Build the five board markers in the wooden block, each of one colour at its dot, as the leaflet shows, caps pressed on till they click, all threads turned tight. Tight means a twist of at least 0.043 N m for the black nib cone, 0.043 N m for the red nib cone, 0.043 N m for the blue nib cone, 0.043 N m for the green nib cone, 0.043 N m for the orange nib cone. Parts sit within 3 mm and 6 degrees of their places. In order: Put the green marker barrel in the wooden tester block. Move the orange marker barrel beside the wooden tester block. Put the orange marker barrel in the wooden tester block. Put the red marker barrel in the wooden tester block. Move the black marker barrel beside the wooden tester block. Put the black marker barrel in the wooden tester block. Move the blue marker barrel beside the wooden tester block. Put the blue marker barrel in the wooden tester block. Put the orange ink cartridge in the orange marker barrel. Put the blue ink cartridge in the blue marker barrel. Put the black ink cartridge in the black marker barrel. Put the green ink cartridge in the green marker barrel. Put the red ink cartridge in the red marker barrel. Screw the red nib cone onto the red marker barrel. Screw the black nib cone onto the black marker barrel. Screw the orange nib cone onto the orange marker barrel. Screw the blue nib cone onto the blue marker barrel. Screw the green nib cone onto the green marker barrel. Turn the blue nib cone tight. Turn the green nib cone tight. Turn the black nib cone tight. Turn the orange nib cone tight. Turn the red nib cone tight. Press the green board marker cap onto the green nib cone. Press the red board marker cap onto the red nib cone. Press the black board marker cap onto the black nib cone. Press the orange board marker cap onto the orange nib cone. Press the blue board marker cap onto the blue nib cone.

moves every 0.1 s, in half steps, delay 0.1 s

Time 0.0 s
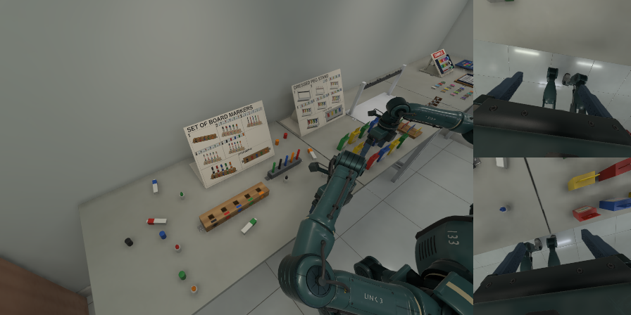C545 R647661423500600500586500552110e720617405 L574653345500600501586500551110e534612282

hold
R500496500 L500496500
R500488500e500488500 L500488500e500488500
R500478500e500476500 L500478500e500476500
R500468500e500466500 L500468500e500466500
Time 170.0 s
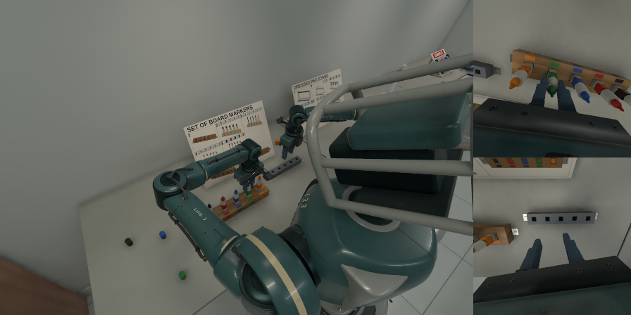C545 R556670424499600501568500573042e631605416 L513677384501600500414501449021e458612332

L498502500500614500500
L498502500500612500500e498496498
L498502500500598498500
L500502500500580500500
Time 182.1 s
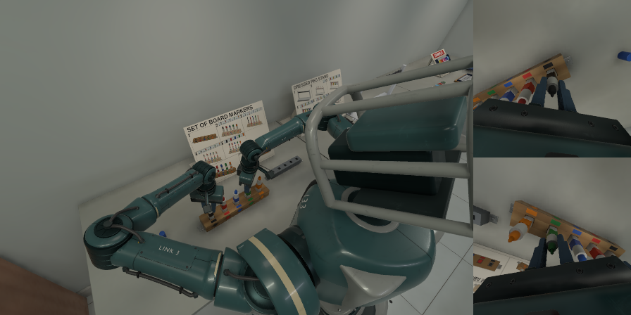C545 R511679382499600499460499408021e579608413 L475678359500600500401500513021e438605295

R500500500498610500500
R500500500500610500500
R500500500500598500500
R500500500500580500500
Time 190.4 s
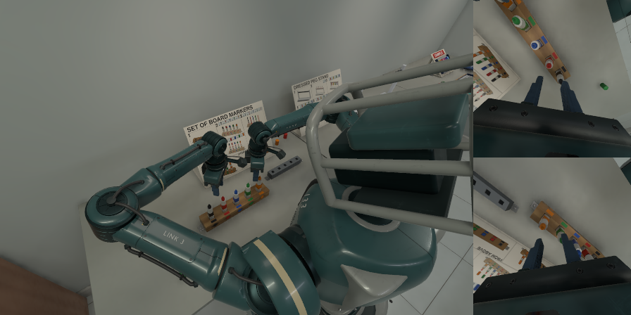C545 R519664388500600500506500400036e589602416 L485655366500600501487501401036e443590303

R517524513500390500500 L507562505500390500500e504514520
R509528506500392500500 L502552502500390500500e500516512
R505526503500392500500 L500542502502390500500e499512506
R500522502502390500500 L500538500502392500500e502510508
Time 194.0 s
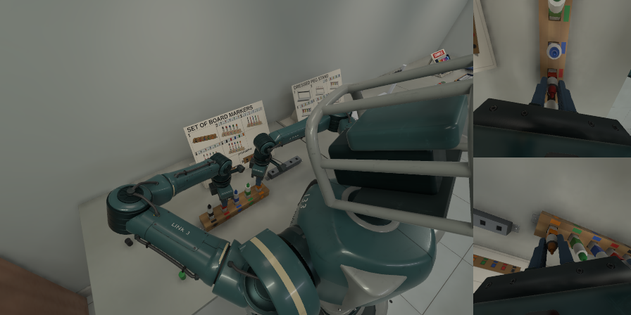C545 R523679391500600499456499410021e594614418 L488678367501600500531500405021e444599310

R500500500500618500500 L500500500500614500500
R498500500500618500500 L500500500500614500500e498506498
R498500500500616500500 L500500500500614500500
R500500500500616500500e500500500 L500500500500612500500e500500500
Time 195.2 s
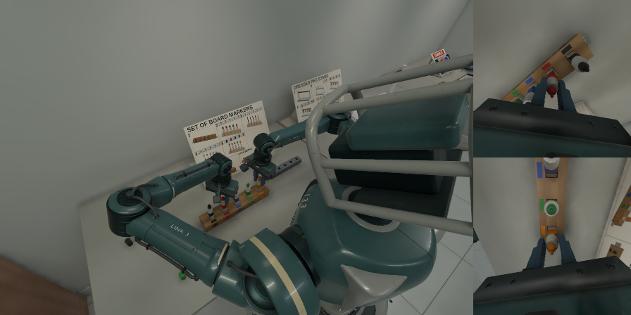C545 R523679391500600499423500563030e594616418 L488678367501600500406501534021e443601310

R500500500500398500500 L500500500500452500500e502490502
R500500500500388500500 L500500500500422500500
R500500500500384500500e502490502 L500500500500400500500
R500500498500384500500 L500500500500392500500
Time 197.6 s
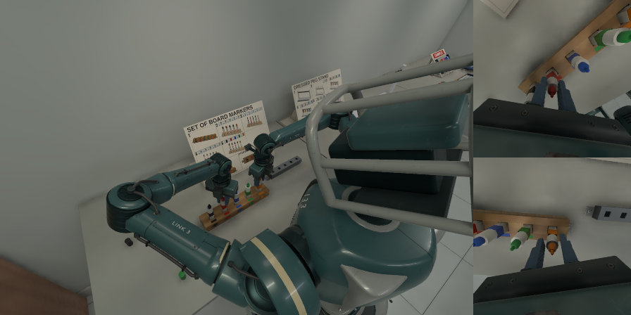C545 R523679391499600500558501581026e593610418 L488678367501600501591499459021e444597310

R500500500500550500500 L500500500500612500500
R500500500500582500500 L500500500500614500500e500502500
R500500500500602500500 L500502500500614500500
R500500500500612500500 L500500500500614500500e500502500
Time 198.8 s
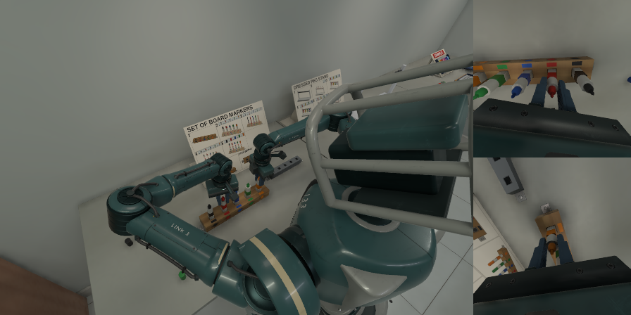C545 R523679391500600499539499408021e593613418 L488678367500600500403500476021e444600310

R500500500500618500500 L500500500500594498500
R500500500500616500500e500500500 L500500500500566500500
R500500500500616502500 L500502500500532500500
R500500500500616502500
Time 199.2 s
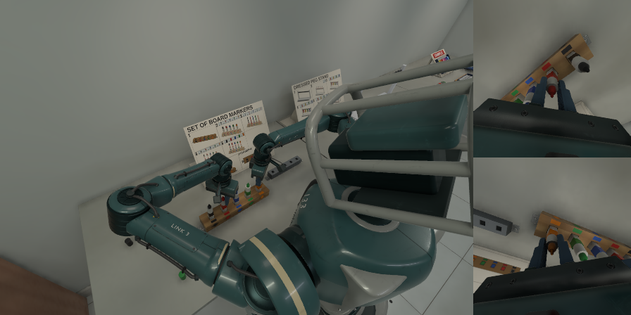C545 R523679391500600499455499411021e593614418 L488678367500600500406500534021e444600310

R500502500500616500500
R500500500500618500500
R500500500500618500500e504502501 L500500500
R500500500498616500500
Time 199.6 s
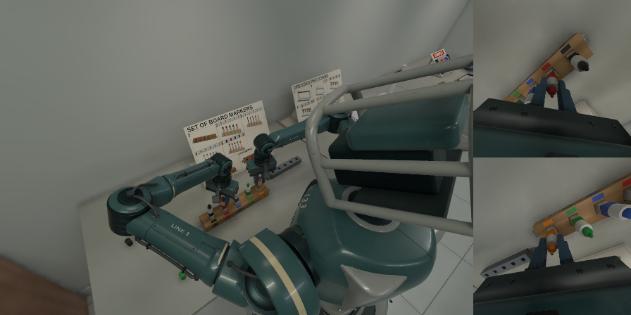C545 R523679391499600499403499475021e594615418 L488678367500600500406500535021e444600310

R500500500500618500500
R500500500500608500500
R500500500500594500500
R500500500500568500500
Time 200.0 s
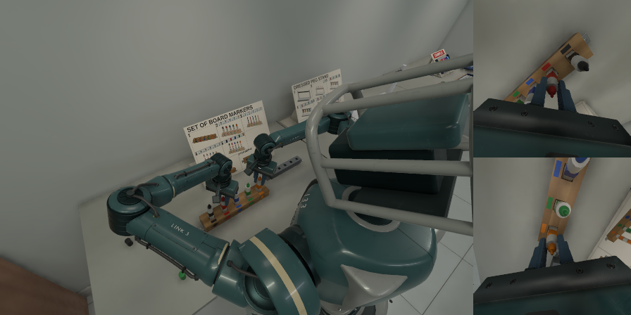C545 R523679391499600499415500553021e594616418 L488678367500600500406500535021e444600310

R500500500500532500500
hold
hold
R500500500500466500509e498490500
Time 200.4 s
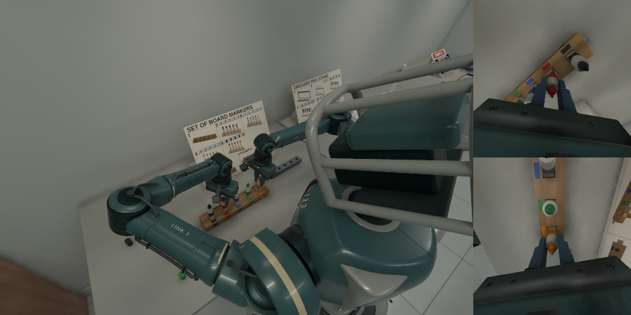C545 R523679391499600499429500571021e594617418 L488678367500600500406500535021e444600310

R500500500500430500500 L500500500500494500509
R500500500500406500500 L500500500502468500500
R500500500500392500500 L500500500502436500500
R500500500500386500500 L500500500500410500500e503496504
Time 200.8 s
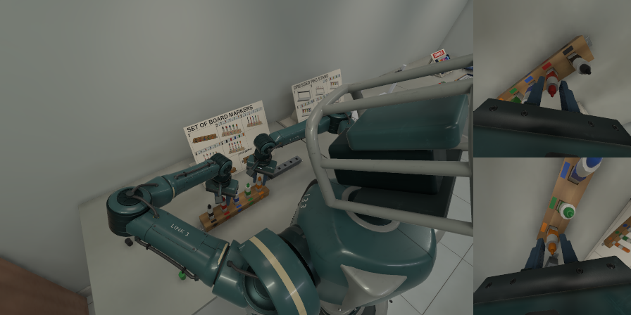C545 R523679391499600499403500526030e594616418 L488678367500600501402500520030e444600310

R500500500500382500500 L498500500500394500500
R500500500500384500500 L498500502500388500500e503496504
R500500500500384500500 L500502500500388500500
R500500500500382502500 L500500500500386500500e503496504
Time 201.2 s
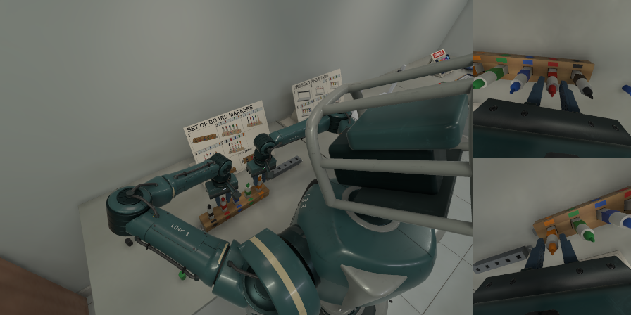C545 R523679391500600499417499444030e594615418 L488678367501600501416501446030e444600310

R500500500500382502500 L500500498500386500500
R500500500502382500500 L500500500500386500500e503496504
R500500500502384500500 L500500500500388500500
R500500500500384500500e498490500 L500500500500388500500e503494504
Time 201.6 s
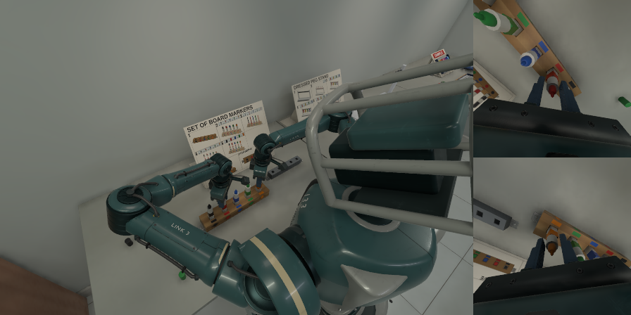C545 R523679391500600499489499401030e594614418 L488678367500600501483501401030e444599310

R500500502500384500500 L500500500498388500500
R500500500500382500500 L500500500498386500500
R500500500500382500500 L500500500500386500500e502494502
R500500500500384500500 L500500500500386500500
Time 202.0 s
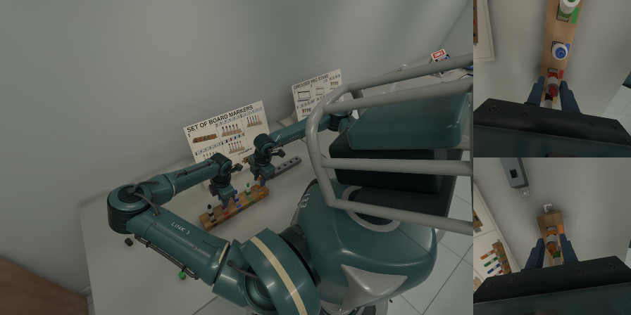C545 R523679391500600499567500426030e594613418 L487678367500600500561500421030e444599311

R500500500500382500500 L500500500500388500500
R500500500500384500500 L500500500500402500500e502494502
R500500500500382500500 L500500500500418500488
R500500500500384500500e498488500 L502500500500452500500
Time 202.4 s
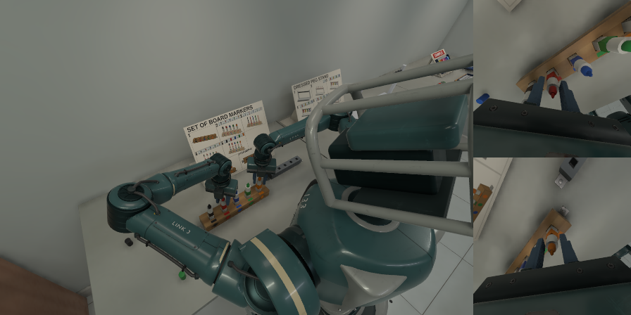C545 R523679391499600499600501503030e594612418 L487678367501600500599499485030e444598311

R500500500500388500500 L500500500500488500500
R500500500502398500500 L500500500500530500500
R500500500500414500489 L500500500500564500500
R500500500500450500500 L500500500500590500500e500504502
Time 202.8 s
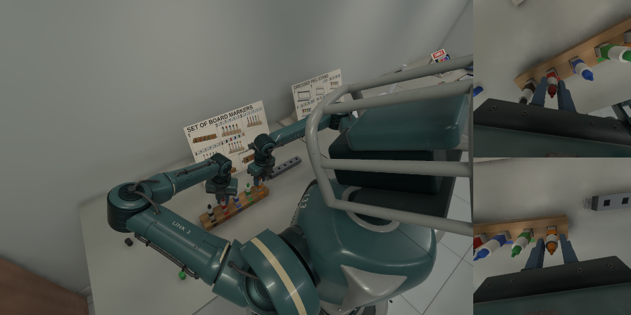C545 R523679391499600500569501572030e593611418 L488678367501600500599499483021e444597311

R498500500500486500500 L500500500500606500500
R500500500500530500500 L500500500500610500500e500502500
R500500500500566500500 L500500500500614500500
R500500500500594500500 L500500500500614500500e500500500
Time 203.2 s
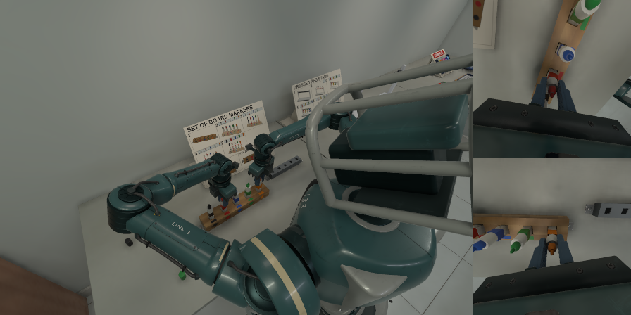C545 R523679391499600499570501572021e593611418 L488678367501600500560500420021e444598311

R500500500500610500500 L498500500500614500500
R500500500500614500500 L498500500500612500500
R500500500500616500500 L500500500500612500500e500502500
R500500500500618500500 L500500500502614500500
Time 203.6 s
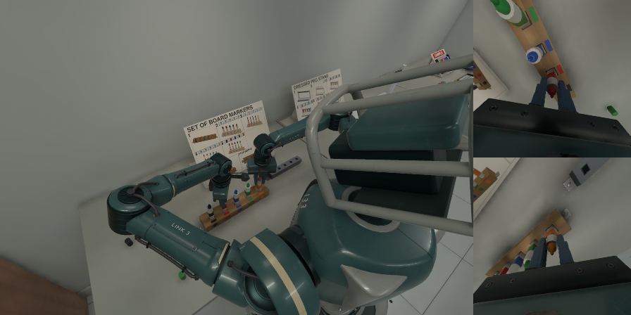C545 R523679391500600499600500501021e593612418 L488678367501600500481500402021e444599310

R500500500500618500500 L500500500502614500500
R500500500500618500500e500498500 L500500500500614500500e500502502
R500500500500616500500 L500500500500612500500
R500500500500618500500 L500500500502614500500
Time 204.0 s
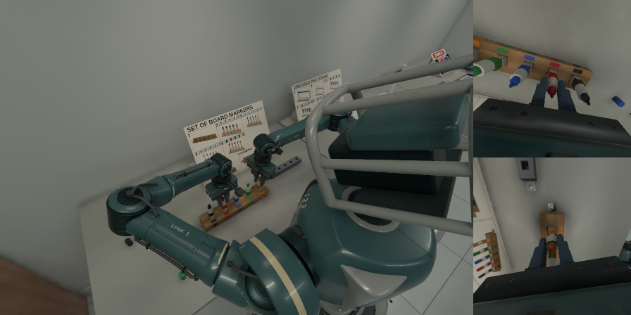C545 R523679391500600499566500425021e593613418 L488678367501600500415501448021e444600310

R500500500500616500500 L500502500502612500500e500500498
R500500500500616500500 L500500500500600500500
R500500500500618502500 L500500502500582500500
R500502500500616500500e504502501 L500500500500548500500
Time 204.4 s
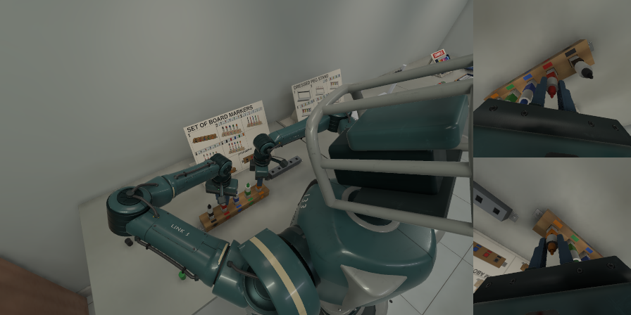C545 R523679391500600499486499401021e593614418 L488678367501600500402500522021e444600310

R500500500500616500500 L500500500500512500509
R500500500500616500500 L500500500500470500500
R500500500500616500500 L500500500500436500500
R500500500500618500500 L500500500500410500500e500494498
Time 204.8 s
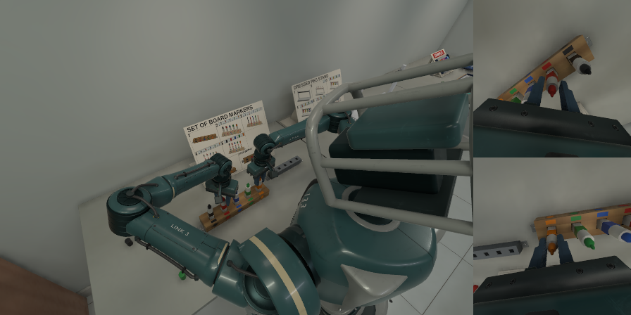C545 R523679391500600499416499445021e594615418 L488678367501600500402501520030e443601310

R500500500500618500500e500502500 L500500500500394500500
R500500500500616500500 L500500500500388500500
R500500500500614500500 L500500500500386500500
R500500500500602500500 L500500500500388502500e500496500
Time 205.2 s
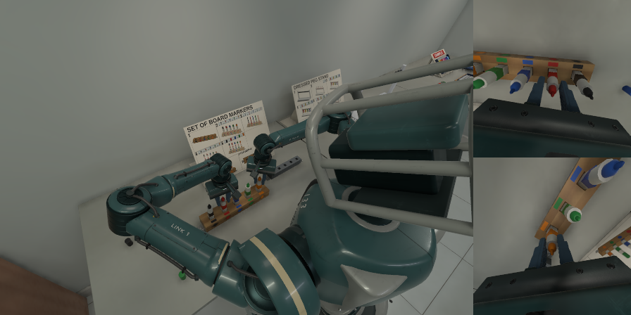C545 R523679391500600499404500527021e594616418 L488678367501600501416501446030e444600310

R500500500500584500500 L500500500500386502500
R500500500500550500500 L500500500500386500500e503492504
R500500500500514500509 L500502500500388498500
R500500500500470500500 L500500500500388500500
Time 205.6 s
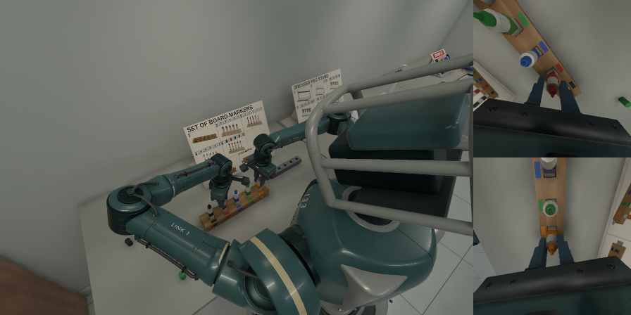C545 R523679391500600499429500570021e594617418 L487678367500600501483501401030e444599310

R500500500500434500500 L500500500500386500500e502494502
R500500500500406500500 L500500500500386500500
R500500500500390500500e498488500 L500500500500386500500
R500500500500386500500 L500500500498388500500
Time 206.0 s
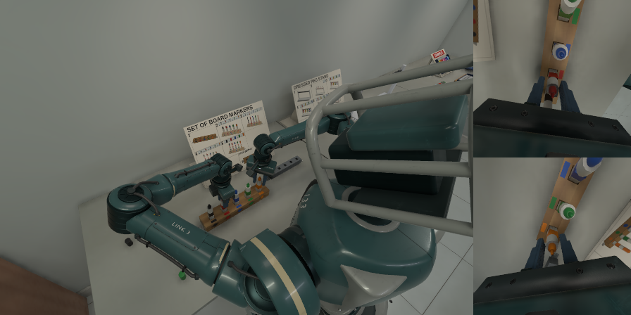C545 R523680391500600499403500525030e594617418 L488678367500600501561500421030e444598310

R500500500500384500500 L500500500500390500500e503494504
R500500500500382500500 L500500500500400500500
R500500500500384500500 L500500500500420500500
R500500500500382500500 L500500500500452500500
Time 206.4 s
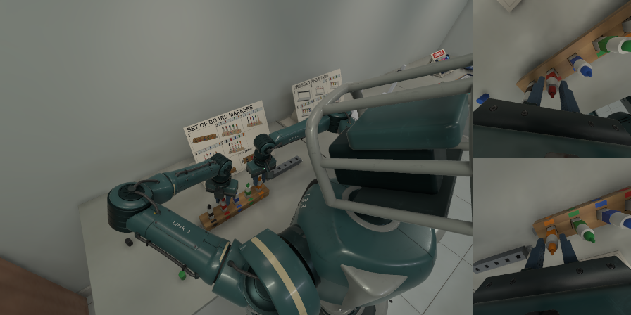C545 R523680391500600499417499444030e594615418 L488678367500600500599500485030e444598311

R500500500500382500500 L500500500500482500500
R500500500500384500500
R500500500500382500500
R500500500500384500500e502490502
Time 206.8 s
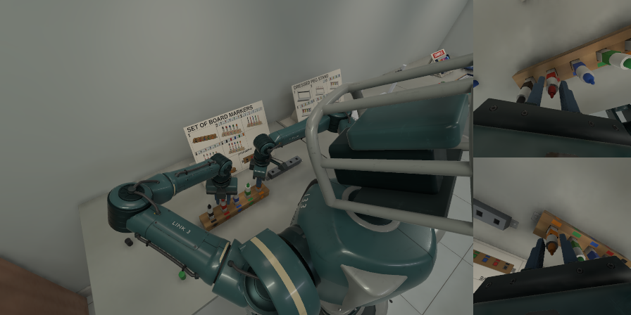C545 R523680391500600499489499401030e594614418 L488678367500600500600500499030e444598311

R500500500500384500500
R500500500500384500500
R500500500500384500500
R500500500500384500500
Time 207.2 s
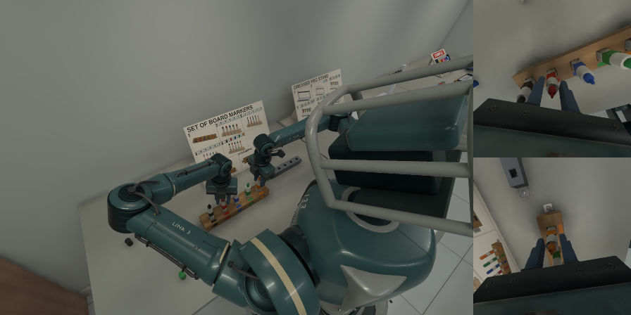C545 R523680391500600499568500427030e593613418 L488678367500600500600500499030e444598311

R500500500500384500500
R500500500500382500500e496490499
R500500500500384500500
R500500500500386500500
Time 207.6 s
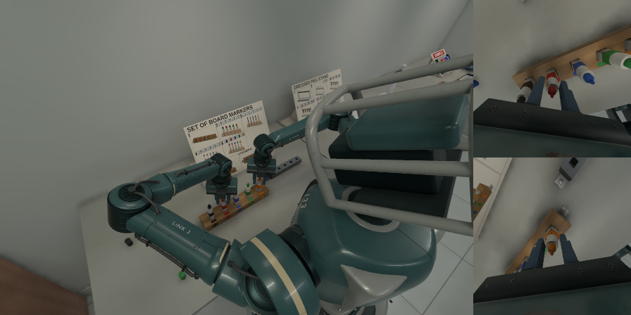C545 R523680391500600499600500503030e593612418 L488678367500600500600500499030e444598311

R500500500500386500500
R500500500500396500500
R500500500500416500500
R500500500500450500500
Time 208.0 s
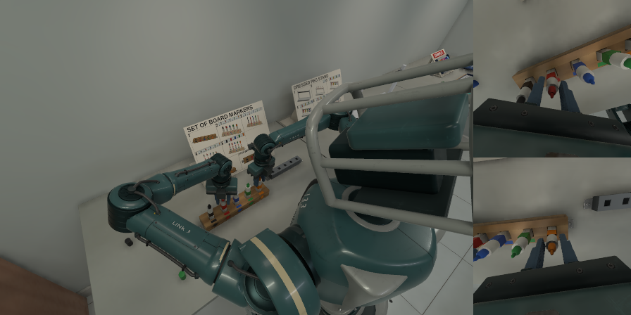C545 R523680391499600499569501573030e593611418 L488678367500600500600500499030e444598311

hold
hold
hold
R500500500500500500486 L500500500500500500486
hold
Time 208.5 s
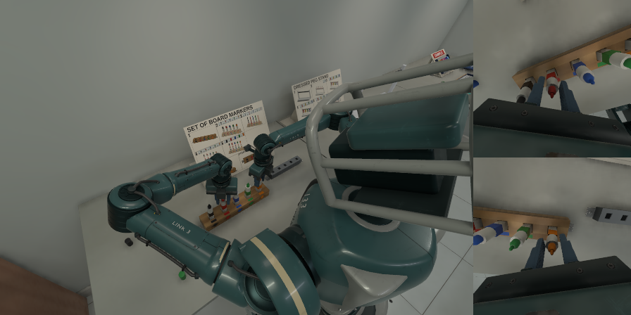C545 R523680391499600499558501582030e593611418 L488678367500600500600500499030e444598311

hold
hold
hold
hold
R500500500500518500500 L500500500500518500500
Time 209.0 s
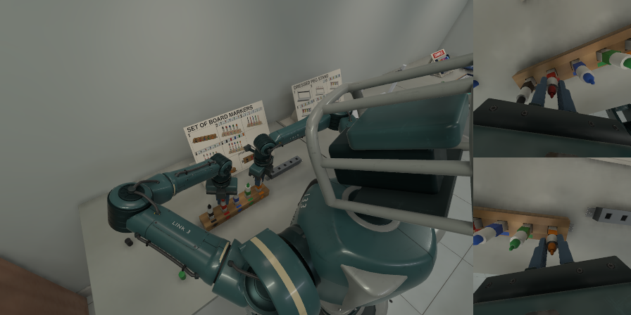C545 R523680391499600499558501582021e593611418 L488678367500600500600500499021e444598311

R500500500500550500500 L500500500500548500500e500496498
R500500500500580500500 L500500500500578500500
R500500500500602500500e498496500 L500500500500598500500
R500500500500612500500 L500500500500608500500
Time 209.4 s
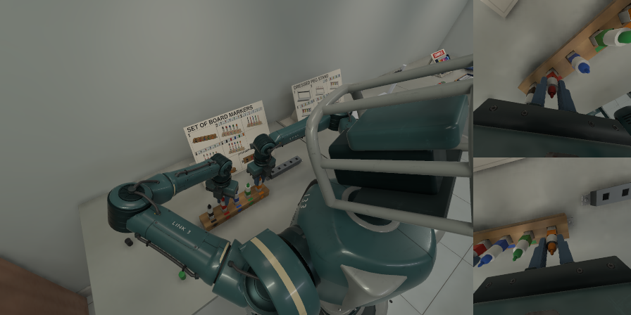C545 R523680391499600499586501551021e593612418 L488678367500600501591500459021e444598311

R500500500500618500500 L500500500500614500500e500504502
R500500500500616500500 L500500500500612500500
R500500500500618500500 L500500500500614500500e500500500
R500500500500616500500 L500500500500612500500
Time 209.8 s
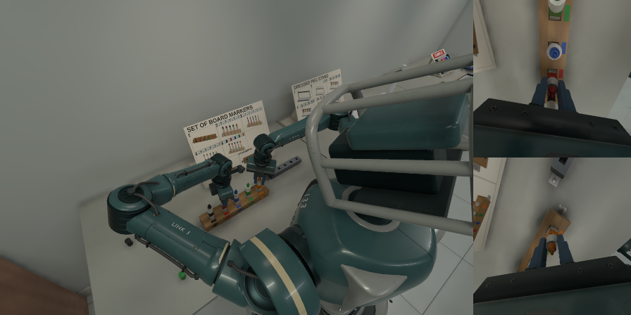C545 R523680391500600499595500468021e593612418 L488678367501600500532500405021e444599310

R500500500500616500500 L500500500500612500500
R500500500500618500500 L500500500500614500500e500500500
R500500500500616500500 L500500498500614500500
R500500500500616500500 L500500500502614500500
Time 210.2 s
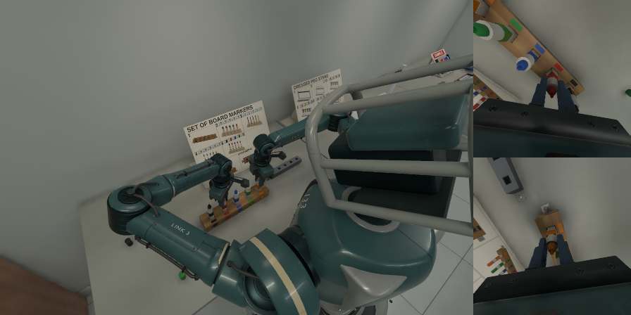C545 R523680391500600499538500408021e593613418 L488678367501600500452501413021e444600310

R500500500500616500500 L500500500502614500500e500504500
R500500500500616500500 L500500500500612500500
R500500500500616502500 L500500500500612500500e500498500
R500500500500618502500e504500501 L500500500500606500500
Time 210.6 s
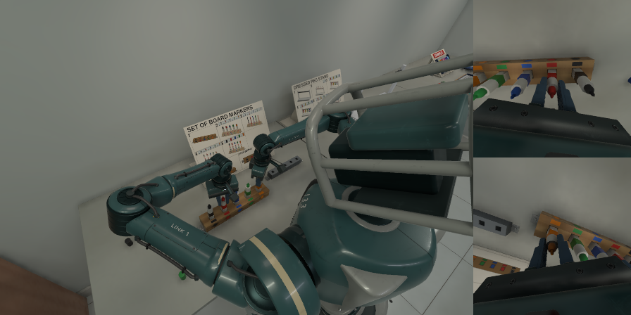C545 R523680391500600499456499410021e593614418 L488678367500600500403501477021e444600310

R500500500500616500500 L500500500500592500500
R500500500500616500500 L500500500500566500500
R500500500500616500500 L500500500500532500500
R500500500500616500500
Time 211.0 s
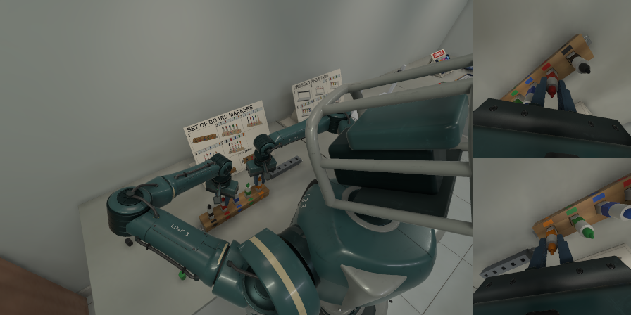C545 R523680391500600499403499475021e594615418 L488678367500600501406500533021e444601310

R500500500500616500500
R500500500500610500500e500502500
R500500500500598500500
R500500500500568500500
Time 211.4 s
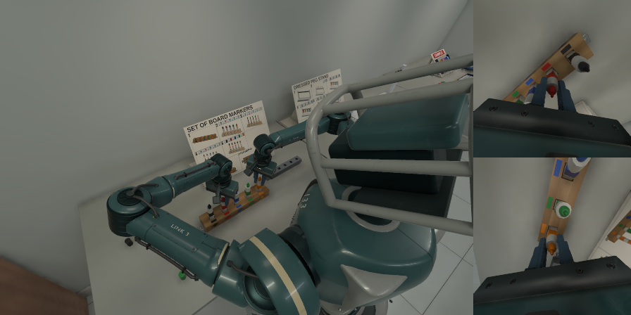C545 R523680391500600499415500552021e594617418 L488678367500600501406500534021e443601310

R500500500500534500500
hold
hold
R500500500500500500521 L500500500500502500521
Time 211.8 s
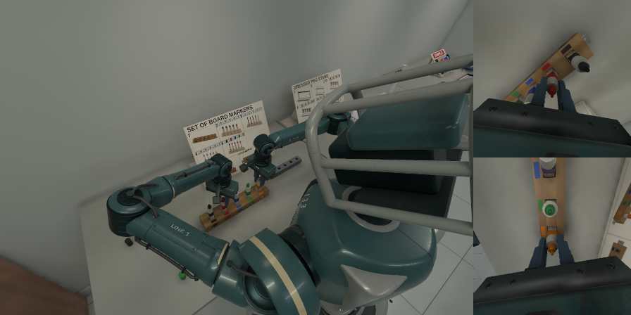C545 R523680391500600499429500570021e594617418 L488678367500600501406500534021e443601310

hold
hold
hold
hold
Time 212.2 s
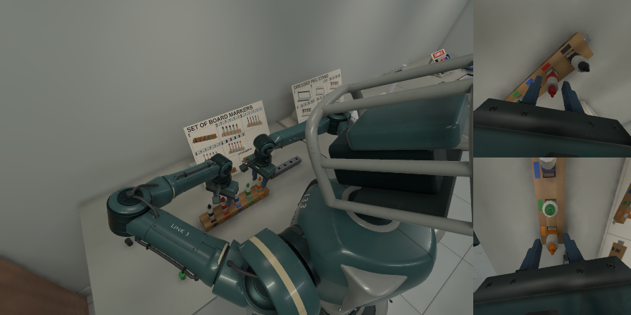C545 R523680391500600499429500570042e594617418 L488678367500600501406500535042e443601310

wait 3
R500498500 L500498500
R500484500 L500484500500498500500
R501468506 L500466498500496500500
R511458524502498502500 L493446487500486500500
R524458550504494501500 L484434471500476500500e489462453
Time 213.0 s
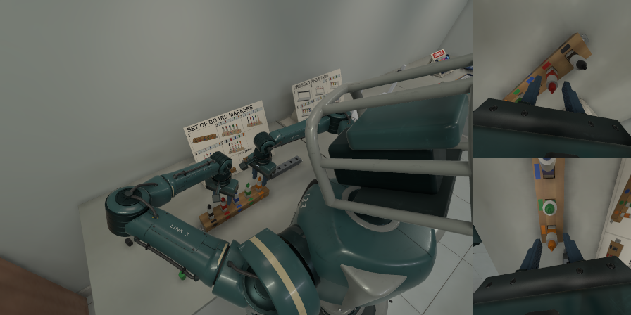C545 R523676391500600499429500570042e594615418 L488675367500600501406500534042e443599309

R537470582508486500500 L470438443500470498500
R546490607514478499500 L457456415500466498500
R550504617518472498500 L447480398500462500500
R550508621520470498500 L444496393498462500500
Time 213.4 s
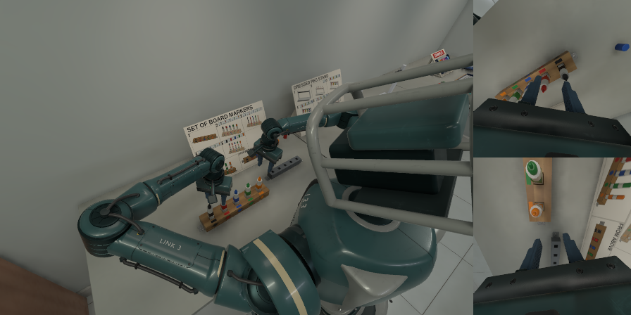C545 R530671407499600506422495563042e605611419 L481663356501600501401501514042e439594293

R553510622522470498500e559494499 L446508390498462500500
R550512619522470496500e550490496 L446518394498462500500
R550514621522470496500 L446530394498462500500
R550516619521470494500 L447542396498462500500
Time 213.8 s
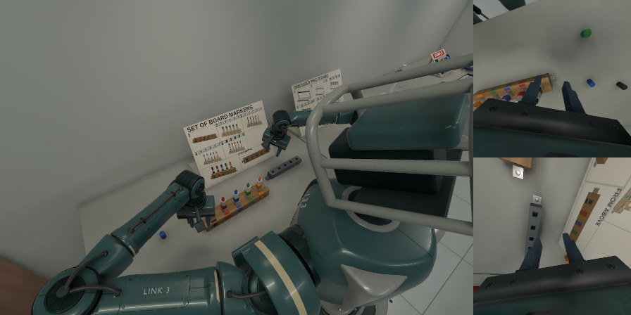C545 R541673433498598520410489543042e618610419 L469664333500600502401501485042e438600264

R552518620521470492500 L450556402498462500500
R550518621521470492500 L456570411498462500500
R550520619523470491500 L464582434498466500500
R552524616523470491500 L475586454498470500500
